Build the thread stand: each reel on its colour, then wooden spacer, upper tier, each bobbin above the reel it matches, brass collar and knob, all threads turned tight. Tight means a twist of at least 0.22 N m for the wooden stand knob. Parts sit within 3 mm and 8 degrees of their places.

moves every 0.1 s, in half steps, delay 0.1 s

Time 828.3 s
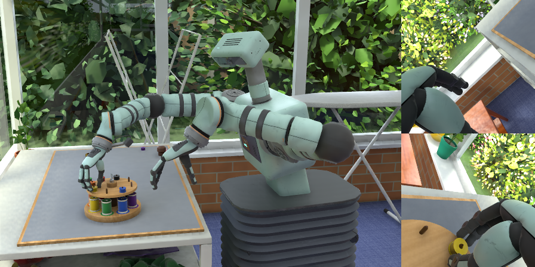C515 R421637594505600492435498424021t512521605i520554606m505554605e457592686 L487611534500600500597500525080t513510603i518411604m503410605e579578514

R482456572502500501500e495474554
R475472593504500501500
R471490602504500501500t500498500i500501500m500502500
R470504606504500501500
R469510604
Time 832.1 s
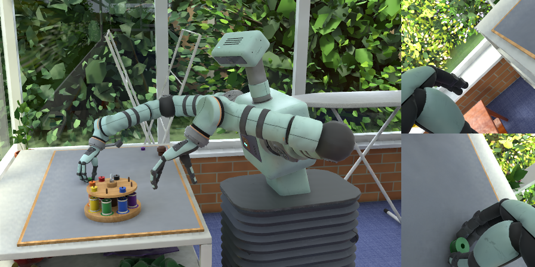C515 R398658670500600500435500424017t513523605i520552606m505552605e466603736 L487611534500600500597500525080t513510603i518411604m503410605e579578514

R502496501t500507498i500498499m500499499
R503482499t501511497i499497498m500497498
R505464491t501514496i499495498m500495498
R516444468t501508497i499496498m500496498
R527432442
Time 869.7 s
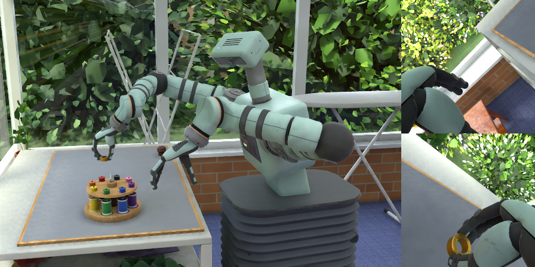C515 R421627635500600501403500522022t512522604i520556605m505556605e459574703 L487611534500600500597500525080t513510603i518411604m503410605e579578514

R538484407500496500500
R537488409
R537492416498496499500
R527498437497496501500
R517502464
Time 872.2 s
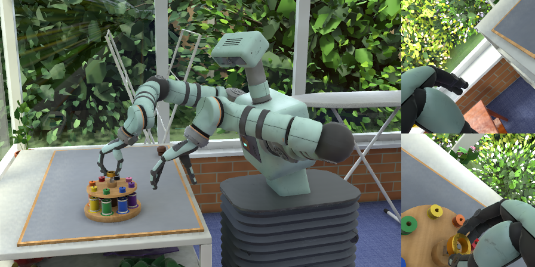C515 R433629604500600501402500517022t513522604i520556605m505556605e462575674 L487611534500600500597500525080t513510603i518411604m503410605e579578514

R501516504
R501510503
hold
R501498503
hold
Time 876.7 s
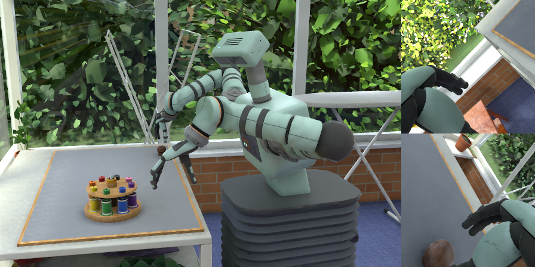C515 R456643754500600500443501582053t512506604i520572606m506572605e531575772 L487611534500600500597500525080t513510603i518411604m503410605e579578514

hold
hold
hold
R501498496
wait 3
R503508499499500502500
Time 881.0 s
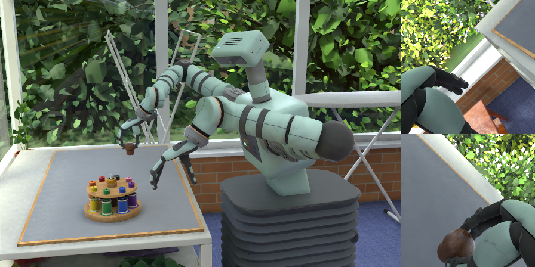C515 R434629677500600500400500493032t513516604i520561606m505560605e480568748 L487611534500600500597500525080t513510603i518411604m503410605e579578514

R491476395499466502500
R493478395497464501500e458494427
R496478394497464501500
R498478395497464501500
R499482397498464499500
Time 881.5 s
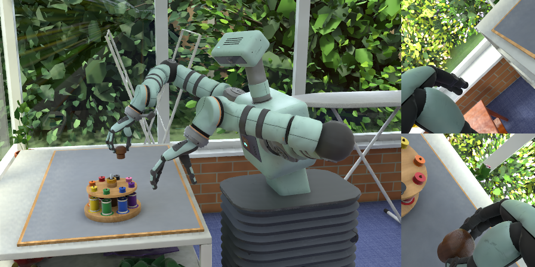C515 R432623647500600501408500460032t513516604i520561606m505560605e468566729 L487611534500600500597500525080t513510603i518411604m503410605e579578514

R501482398498464499500
R502484401497464501500
R504488408497464501500
R505490415497464501500
R505494427497464501500
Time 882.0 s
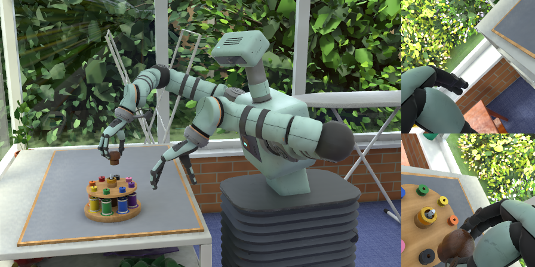C515 R432619618501600501428501431032t513516604i520561606m505560605e461569708 L487611534500600500597500525080t513510603i518411604m503410605e579578514

R504498442497466501500
R504502465497474501500
R502504488499484502500
R500500500
R501498503498498499500
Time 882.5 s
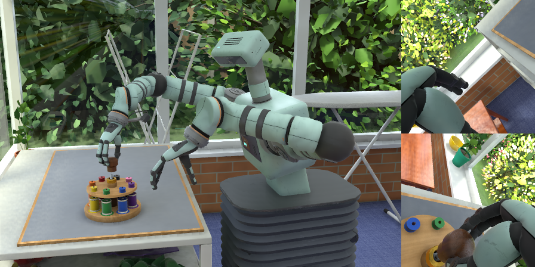C515 R433620604500600500449500414032t513516604i520561606m505560605e458575697 L487611534500600500597500525080t513510603i518411604m503410605e579578514

hold
hold
hold
hold
R502498505
hold
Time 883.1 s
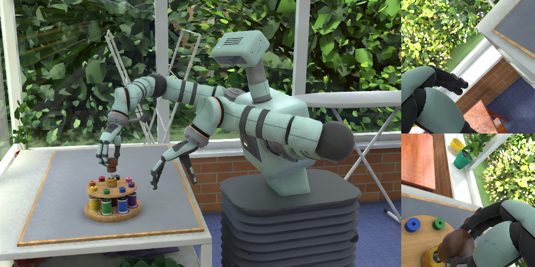C515 R433620604500600500450500414032t513516604i520561606m505560605e458575697 L487611534500600500597500525080t513510603i518411604m503410605e579578514

R502496505
hold
hold
hold
R499500502503500499500
R496506501
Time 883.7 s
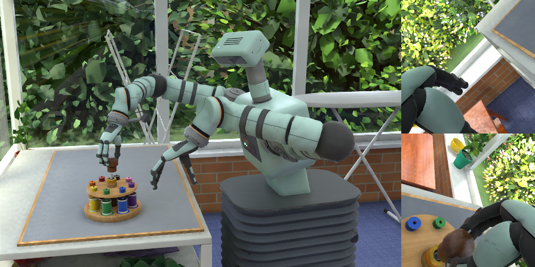C515 R433620604500600500450500414032t513516604i520561606m505560605e458575698 L487611534500600500597500525080t513510603i518411604m503410605e579578514

R498508499503500499500
R502510501
R503514503
R501516503
R501508503
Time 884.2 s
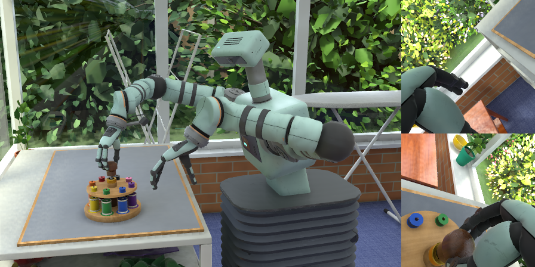C515 R432623604501600502450502414032t513516604i520561606m505560605e458577696 L487611534500600500597500525080t513510603i518411604m503410605e579578514

hold
R501500503
hold
R501500503500502500500t502524493i498488497m500489496
R503500503497512501500t501519495i498491497m500491497
R503500503497524501500t501516497i498492498m500493498e504482499
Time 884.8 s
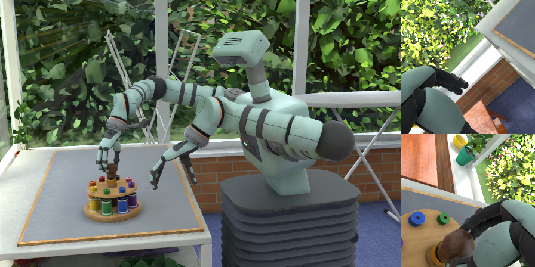C515 R432624604501600501449502414032t513516604i520561606m505560605e458577696 L487611534500600500597500525080t513510603i518411604m503410605e579578514

R503500503497542501500t501513497i499494498m500494498
R503500503500558500500t502513498i499494499
R503500503500578500500
R504500501500594500500t502517496i499491498m500491497
R504500501500600500500t503520495i499490498m500490497
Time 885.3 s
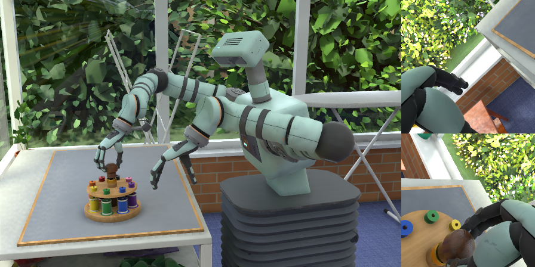C515 R432625604501600500416500446033t512516604i520561605m505560605e461569691 L487611534500600500597500525080t513510603i518411604m503410605e579578514

R501500503500602500500t503521495i499489498
R501500503502604501500m500489497
R502498501501602503500t503521495
R502498501501586503500m500490497
R502498501500564500500t503516497i499493499m500492498
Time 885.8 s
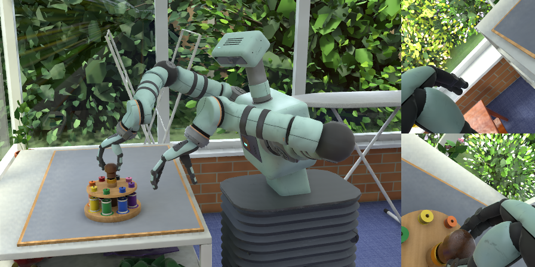C515 R433625604500600499408500538032t511516604i520561605m505560605e471561666 L487611534500600500597500525080t513510603i518411604m503410605e579578514

R502498501500534500500t502505499i500498499m500497499
R502498501501508503500t501499500i500501500m500501500
Rt501499500i500501500
R501498503500494500500t501498500i500502500m500502500
R501498503500472500500t501498500i500502500m500502500
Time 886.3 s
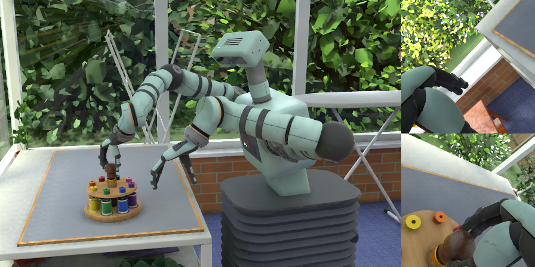C515 R433625604499600500422500563036t511514604i520562605m505562605e476562658 L487611534500600500597500525080t513510603i518411604m503410605e579578514

R501498503500448500500t501497500i500504500m500503500
R503498503498424499500i500503500
R502498505498406499500t500499500m500502500e454508585
R501496504500400500500t501500500
R501496503500398500500t501501500m500501500
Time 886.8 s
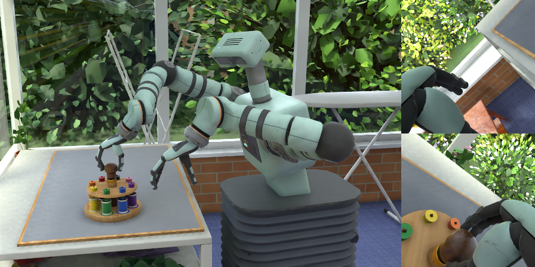C515 R433625604500600500401500511042t512511604i520566605m505565605e468561674 L487611534500600500597500525080t513510603i518411604m503410605e579578514

R501496503499398497500
R501498503499398497500
R501498503498398499500
R501498504498398499500
R499498504498398499500
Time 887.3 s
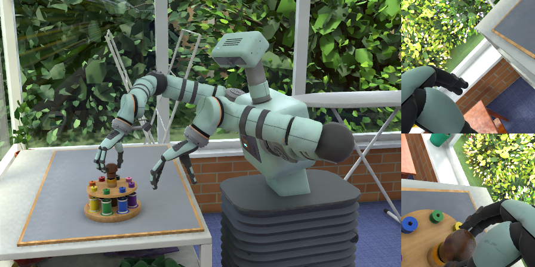C515 R433625604500600500435500424042t512512604i520566605m505566605e458574695 L487611534500600500597500525080t513510603i518411604m503410605e579578514

R499498502498400499500t500503500i500497500m500497500
R502498501498416499500t500505500i500495500m500495500
R502498501500434500500t500505500i500495500m500495500
R501498503500462500500t500504500i500495500m500495500
R503500503500492500500t500504500i500498500m500498500
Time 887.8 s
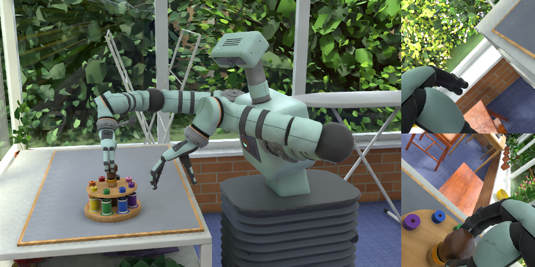C515 R432625604500600500513500401036t513515604i520563605m505563605e456589693 L487611534500600500597500525080t513510603i518411604m503410605e579578514

R502500505500526500500t501516497i499493499m500494498e500486513
R501498504500554500500t502526493i498488497m500489496
R501498503500578500500t503527492i498487497m499488496
R501498503500596500500i498485496m499486495
R503498503500602500500t503525493i499486497m499487496
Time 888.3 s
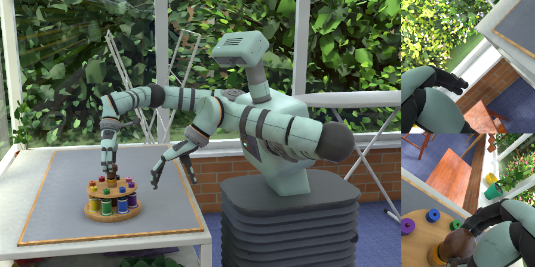C515 R433625604501600500481500402032t512517604i520562605m505561605e457583697 L487611534500600500597500525080t513510603i518411604m503410605e579578514

R502498501500602500500t502523494i499487497m500488496
R502498501500604500500t502521494i499488497
R501498503499604502500t503520495i498490498m500490497
R501498503499604502500t503517496i498491498m500491498
R501498503500604500500t503516497m500492498
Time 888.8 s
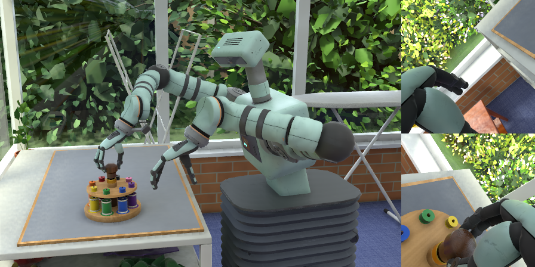C515 R433625604500600500408500461032t512517604i521561605m505561605e462565687 L487611534500600500597500525080t513510603i518411604m503410605e579578514

R501498503500604500500i499492499
R502498501502602501500t502516497m500493498
R502498501502588501500i499493499m500494498
R502498501500566500500t502512498i499495499m500496499
R504496501500534500500t501504500i500499500m500498500
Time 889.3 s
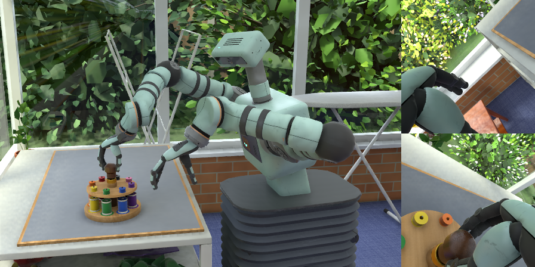C515 R432625604500600500414500551033t511515605i520560606m505560605e474560662 L487611534500600500597500525080t513510603i518411604m503410605e579578514

R504498501500506500500t501500500i500501500m500501500
Rt502499500i500501500
R504498501501494498500t502498500i500502500m500502500
R502498501501474498500t501498500i500503500m500502500
R501498503500448500500t501496500i500504500m500504500
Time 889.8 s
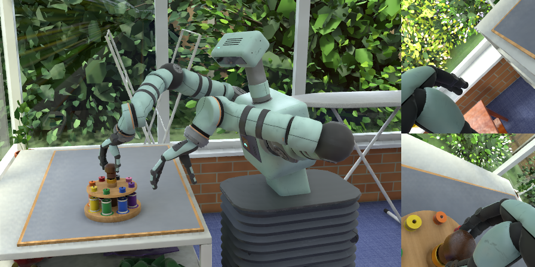C515 R432625604500600500421500562037t512513605i520562606m505562605e476561658 L487611534500600500597500525080t513510603i518411604m503410605e579578514

R502498505500424500500t500497500
R503496503498406499500t500499500i500503500e456504586
R503496503498400499500t500501500
R503496503500398500500
R501498503501398498500
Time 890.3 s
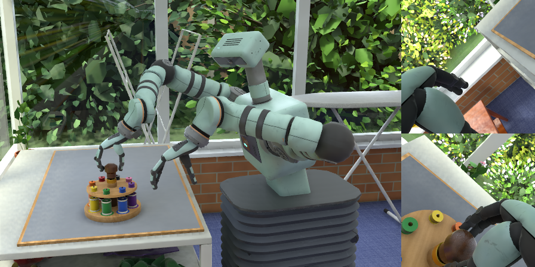C515 R433625604500600500400500502044t512510605i520566606m505566606e466561678 L487611534500600500597500525080t513510603i518411604m503410605e579578514

R501498503499398497500t500501500
R499498502498398499500
R499498504498398499500
R499498504499398497500
R501498503499402497500t500503500i500497500m500497500
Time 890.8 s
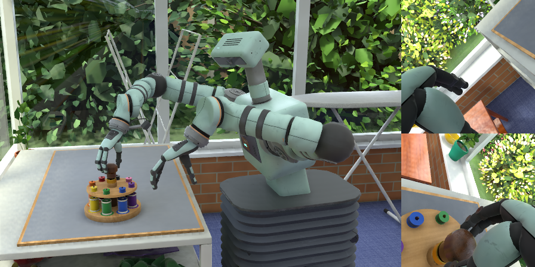C515 R433625604500600501452500413043t513512605i520567606m505566606e458577697 L487611534500600500597500525080t513510603i518411604m503410605e579578514

R502498501498416499500t500505500i500494500m500494500
R502498501498434499500t500505500
R503498503500462500500t500505500i500494500m500495500
R503498503500492500500t500505499i499496499m500497499
R503498503500526500500t501516496i499491498m500493497
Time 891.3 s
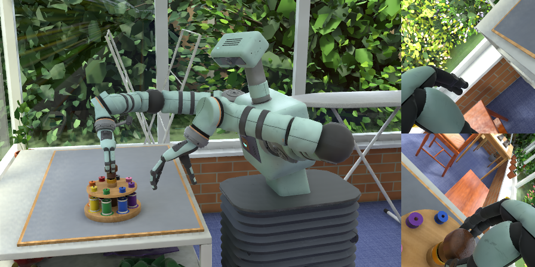C515 R432625604501600500518500402035t513515605i521563606m505562606e456589692 L487611534500600500597500525080t513510603i518411604m503410605e579578514

R502498505500554500500t502526493i498487497m500488496e501468526
R501498504499578502500t503525493
R501498503499596502500t503523494i498488497
R503498503500602500500t503522494i498489497m499489496
R501498503500602500500t503520495m499490497
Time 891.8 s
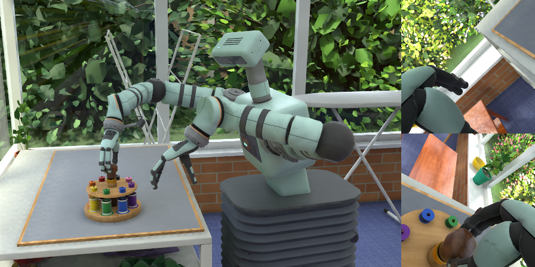C515 R433625604500600500462500407032t512517604i520561606m506561605e458578698 L487611534500600500597500525080t513510603i518411604m503410605e579578514

R502498501500604500500t504518496i499490498
R501496503500604500500i499491498m500491497
R501496503499604502500t503518496
R502498501501604503500t503517496m500492497
R502496501502604501500m500492498
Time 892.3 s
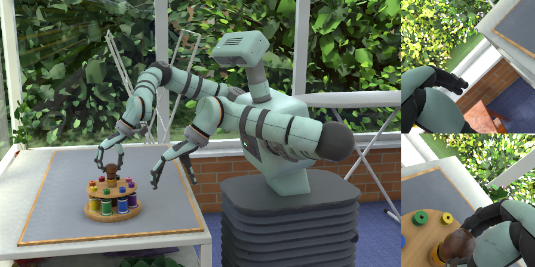C515 R433625604501600499402501480033t512516604i521561605m505561605e465562682 L487611534500600500597500525080t513510603i518411604m503410605e579578514

R501496503502602501500
R501496503501586503500t503519496
R502496501501566503500
R502496501500538500500
hold
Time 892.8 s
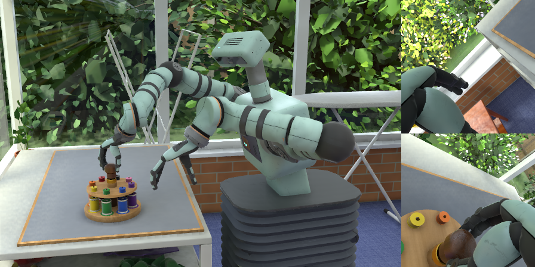C515 R433625604500600500420500560033t511516604i520561605m505561605e476561659 L487611534500600500597500525080t513510603i518411604m503410605e579578514

R501496503
hold
Rt504514497i499494499m500494498
R501496503501498503500t501505500i500498500m500498500
R501496503500496500500t500499500i500501500m500501500
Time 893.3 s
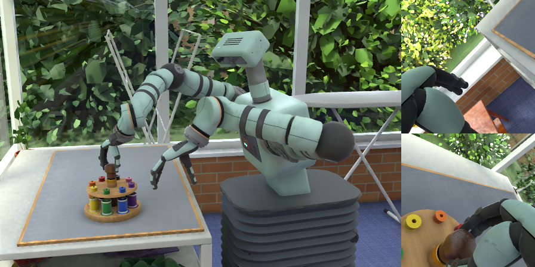C515 R433625604500600500423500564033t511516604i520561605m505561605e477561657 L487611534500600500597500525080t513510603i518411604m503410605e579578514

R501496503500496500500t500499500i500501500m500501500
R501498503500494500500t500499500i500502500m500502500
R502498501500474500500t500498500i500503500m500503500
R501496503500448500500t500497500i500504500m500504500
R502496505500424500500i500502500
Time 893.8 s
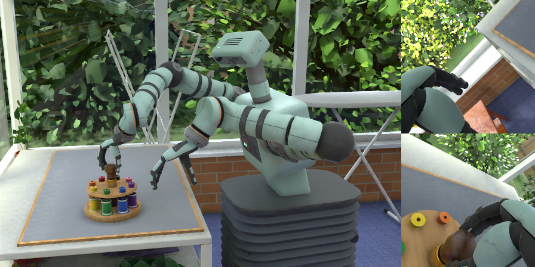C515 R432625604500600500414500551039t511513605i521564605m505564606e475560660 L487611534500600500597500525080t513510603i518411604m503410605e579578514

R502498505500406500500t501499500i500501500e456502586
R501498503498398499500i500501500
R501496503499398497500
R501498503501398498500t501501500
R501498503498398499500i499500500
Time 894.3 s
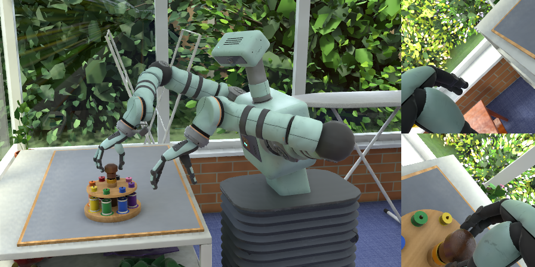C515 R433625604500600500407501463043t512511605i521566605m505567605e464562683 L487611534500600500597500525080t513510603i518411604m503410605e579577514

R501498503498398499500
R501498504498398499500
R499498504498400499500
R499498502499402497500t501503500i500497500m500497500
R502498501499414497500t501505500i500495500m500495500
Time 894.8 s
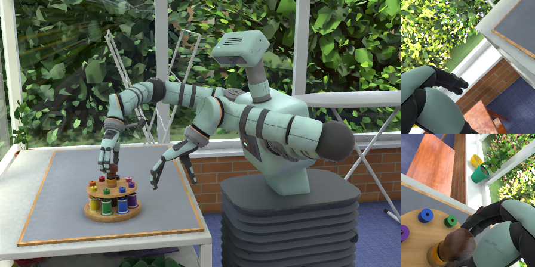C515 R432625604500600501478501402042t512512605i520566605m505567605e457580698 L487611534500600500597500525080t513510603i518411604m503410605e579578514

R502498501498434499500m500495500
R501498503499464502500t500505500i500495500m500495500
R503498503500492500500t500505499i500498499m500498499
R503498503500524500500t500516497i499493499m500493498
R502498505500554500500t502526492i499488497m500489496e499468525
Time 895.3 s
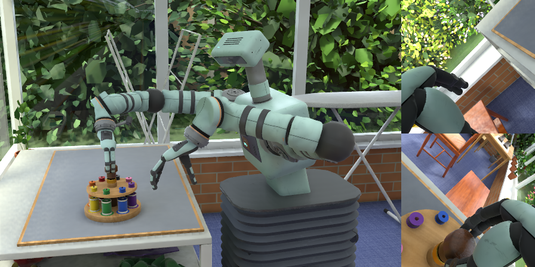C515 R433625604501600500515500401035t513515605i520562605m505562605e457589692 L487611534500600500597500525080t513510603i518411604m503410605e579578514

R503498503500578500500t503528491i499487497m500487495
R501498503500596500500i499485496m499486495
R501496503500602500500t503526492i498486497
R504496501500602500500t503524493i498487497m499487496
R502498501499604502500t503522494i498488498m500489497
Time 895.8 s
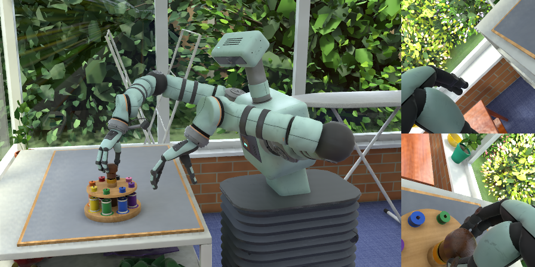C515 R433625604501600500438501422032t512517604i521562605m505561605e459573696 L487611534500600500597500525080t513510603i518411604m503410605e579578514

R502498501499604502500t503520495i498489498
R501496503502604501500t503519495i499490498m500491497
R499496502502604501500t503518496i499491498
R501498503502604501500t503517496m500492498e551478393
R501496503502602501500t503517496i498492498m500493498
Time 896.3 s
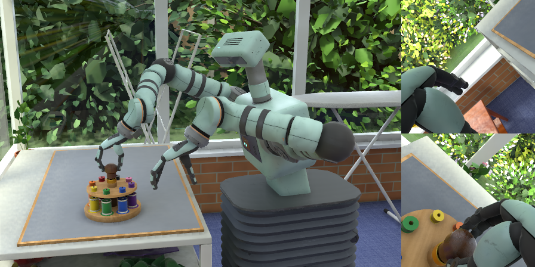C515 R433625604501600499400501510033t512516604i520561605m505561605e468559676 L487611534500600500597500525080t513510603i518411604m503410605e579578514

R502496501501586503500
R502496501501566503500t502513498i499494499m500495499
R501496503500534500500t501505500i500498500m500498500
Rt501500500i501500500m500501500
R501496503500498500500t501499500i501501500
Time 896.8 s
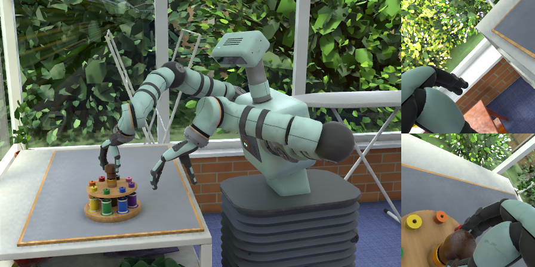C515 R432625604500600499423500563034t511515605i520561605m505561605e477560657 L487611534500600500597500525080t513510603i518411604m503410605e579578514

R504496501502494501500t501499500i500502500m500502500
R504498501502474501500t501498500i500503500m500503500
R501498503501448498500t501497500i500504500m500504500
R501498504499422497500i500503500
R502498505498406499500
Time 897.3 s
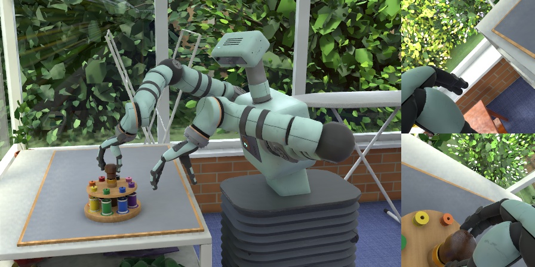C515 R432625604500600500408500538041t512512605i521565605m505565605e475558662 L487611534500600500597500525080t513510603i518411604m503410605e579578514

R503496503500400500500t501500500
R502496501500398500500t500501500
R502496501498398499500
R501498503499398497500t500501500
R501498504500398500500
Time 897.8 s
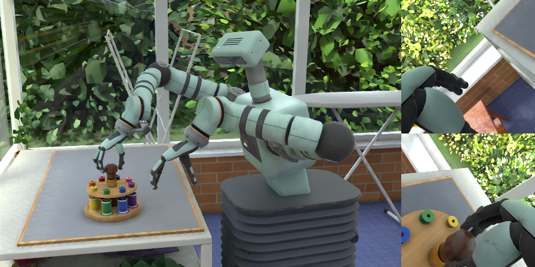C515 R433625604500600500416500446042t513511605i520566605m505566605e463564688 L487611534500600500597500525080t513510603i518411604m503410605e579578514

R501498504498398499500
R499498504499398497500
R499498502499400497500t500503500i500497500m501497500
R502498501498414499500t500505500i500495500m501495500
R502498501498434499500t500505500
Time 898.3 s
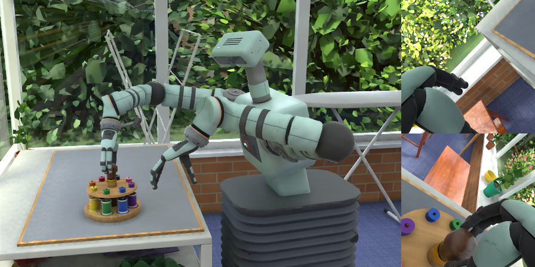C515 R432625604500600501495501400040t513513605i520565605m505565605e457583696 L487611534500600500597500525080t513510603i518411604m503410605e579578514

R501498503498464499500t500505500i500495500m500495500
R503498503500492500500t500505499i499498499m500498499
R503498503502524501500t501516497i499493499m499494498
R502498505500554500500t502526493i498488498m499489496e501468526
R502498505499578502500t503528491i498487497m499487496
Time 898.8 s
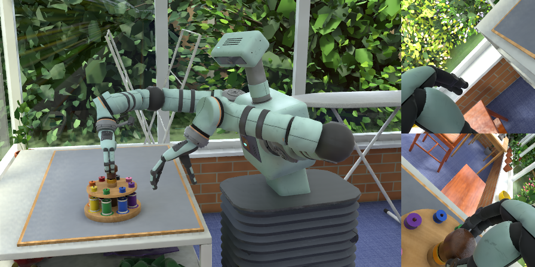C515 R433625604501600501504500400033t512516604i520562605m505562605e457587693 L487611534500600500597500525080t513510603i518411604m503410605e579578514

R501498503499594502500t503528491i498485496m500486495
R502498501500602500500t503526492m500486496
R502498501500604500500t503524493i499486497m500487496
R502498501498604499500t503522494i499488498m500488497
R501498503498604499500t503520495i499489498m500490497
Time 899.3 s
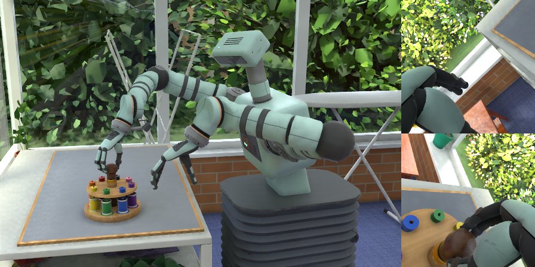C515 R433625604500600500430501428032t512517604i520561605m505561605e461568693 L487611534500600500597500525080t513510603i518411604m503410605e579578514

R501498503500604500500t503519495i498491498m500491497e542450407
R502498501502604501500t503517496m500492498
R502498501502604501500t502516496i499492498
R501496503502602501500t503516497i499493499m500493499
R501496503502586501500m500493498
